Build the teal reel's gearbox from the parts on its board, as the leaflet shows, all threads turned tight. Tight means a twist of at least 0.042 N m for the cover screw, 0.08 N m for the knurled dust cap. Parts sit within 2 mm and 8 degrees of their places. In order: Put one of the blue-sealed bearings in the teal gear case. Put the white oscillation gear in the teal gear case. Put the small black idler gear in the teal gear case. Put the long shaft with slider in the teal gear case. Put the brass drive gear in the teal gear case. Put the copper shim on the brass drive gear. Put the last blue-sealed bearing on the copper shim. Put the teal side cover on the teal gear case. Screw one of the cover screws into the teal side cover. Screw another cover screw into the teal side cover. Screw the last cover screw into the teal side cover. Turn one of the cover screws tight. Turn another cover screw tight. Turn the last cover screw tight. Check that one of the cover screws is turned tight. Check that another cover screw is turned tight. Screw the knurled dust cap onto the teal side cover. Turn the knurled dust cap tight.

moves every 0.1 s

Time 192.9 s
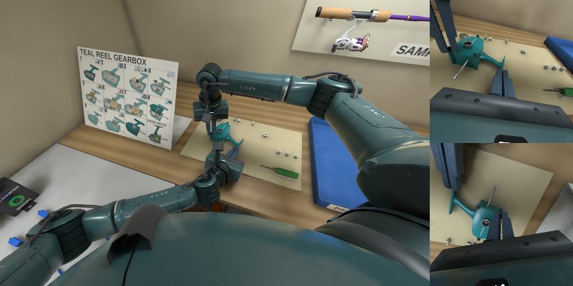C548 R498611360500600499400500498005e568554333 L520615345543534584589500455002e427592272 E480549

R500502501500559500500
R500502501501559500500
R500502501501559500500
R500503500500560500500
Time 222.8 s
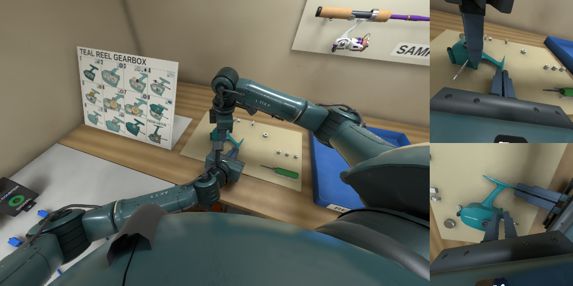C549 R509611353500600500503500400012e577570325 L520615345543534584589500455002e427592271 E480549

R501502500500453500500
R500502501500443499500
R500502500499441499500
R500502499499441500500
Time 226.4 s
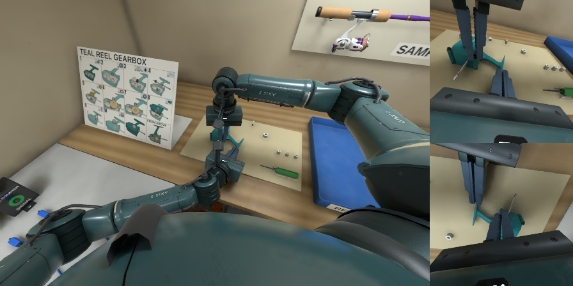C548 R509611353500600500401500511005e580555329 L520615345543534584589500455002e427592271 E480549

R501502501500558500500
R501502501500558500500
R501502501500558500500
R501502501500558500500
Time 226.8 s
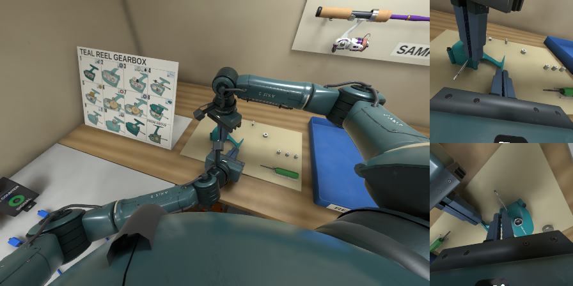C549 R509611353500600500442500581005e580557328 L520615345543534584589500455002e427592271 E480549

R501502501500558500500
R501502501500554499500
R501502501500535499500
R501502500500514500500
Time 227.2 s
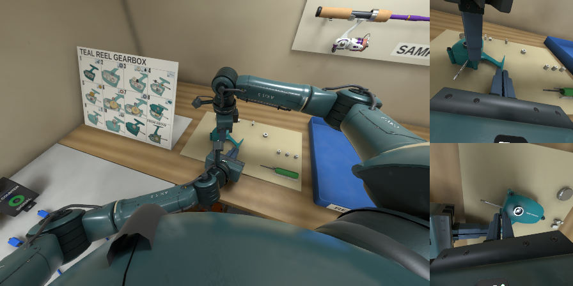C548 R509611353500600500499500600005e580559328 L520615345543534584589500455002e427592271 E480549

hold
hold
R501502500500512500500
R501502500500522500500
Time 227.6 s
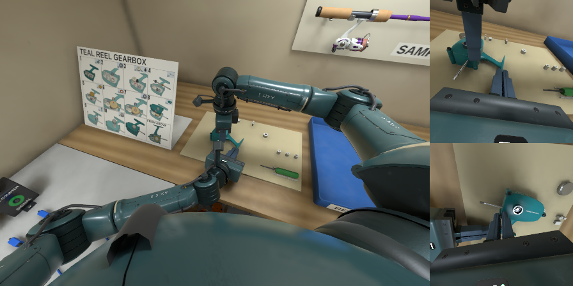C549 R509611353500600500510500599005e580559328 L520615345543534584589500455002e427592271 E480549

R501502500500526499500
R501502500500527499500
R501502500500527500500
R501502500500526500500
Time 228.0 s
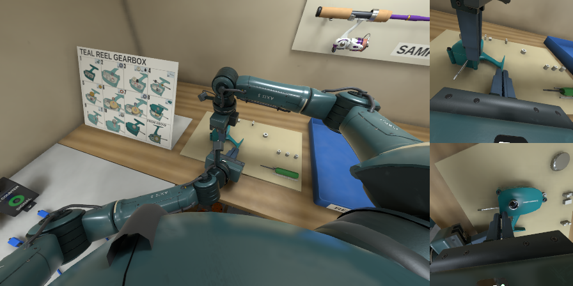C549 R509611353500600500546500589005e580561328 L520615345543534584589500455002e427592271 E480549

R501502500500520500500
R501502500500514500500
R501502500500510499500
R501502500500509499500
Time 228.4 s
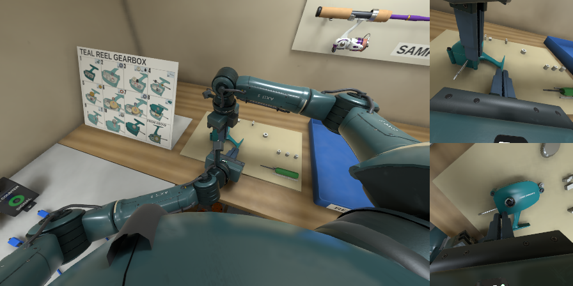C549 R509611353500600500562500578005e579561327 L520615345543534584589500455002e427592271 E480549

R501502500500509500500
R501502500500511500500
R501502500500517500500e500499500
R501502500500523500500
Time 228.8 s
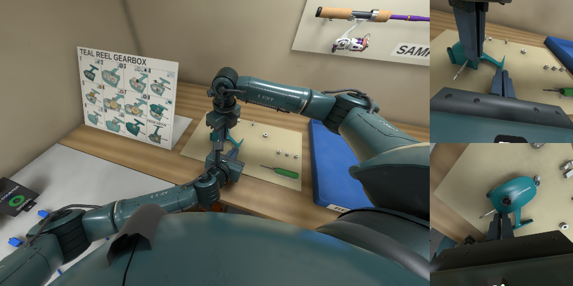C549 R509611353500600500576500564005e579561327 L520615345543534584589500455002e427592271 E480549

R501502500500526500500
R501502500500526499500
R501502500500520499500
R501502500500513500500
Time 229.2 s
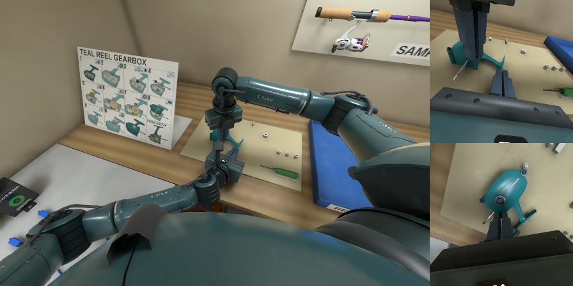C549 R509611353500600500593500538005e579562327 L520615345543534584589500455002e427592271 E480549

R501502500500510500500
R501502500500510500500
R501502500499510500500
R501502500499511500500
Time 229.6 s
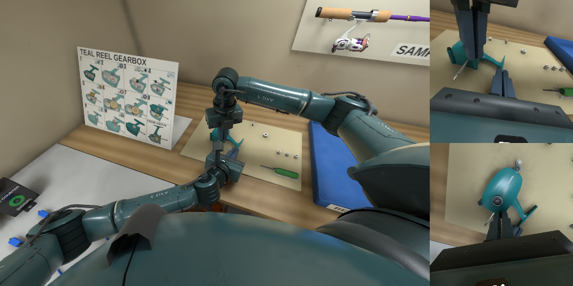C549 R509611353500600500597501525005e579563327 L520615345543534584589500455002e427592271 E480549

R500500500500499500500
hold
hold
hold
hold
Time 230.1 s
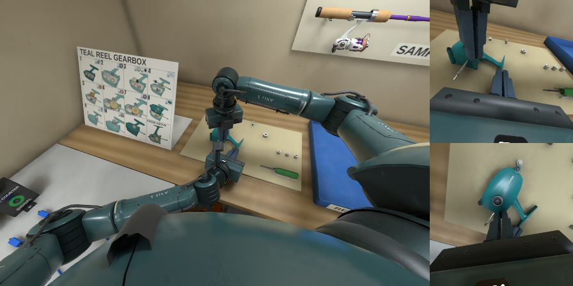C549 R509611353500600500596500528005e579563327 L520615345543534584589500455002e427592271 E480549

R500501500500519500500
R500502500500537500500
R500502500500545500500
R500502500500542500500
